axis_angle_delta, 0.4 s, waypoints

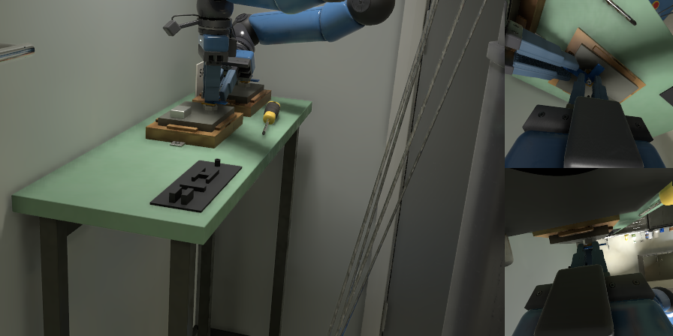R 439 -215 66, 18 85 -50, -98 20 0, 15. L 448 -169 74, 0 0 -100, -27 96 0, 18. Base. Camera 275 1188 376, 5 -95 -32, -99 -8 6

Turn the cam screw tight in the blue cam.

right position: 0.0 0.0 0.0; gripper: 1.0
left position: 0.0 0.0 0.0; rotation: 0.00 0.00 1.00 54.4
base: 0.0 0.0 0.0
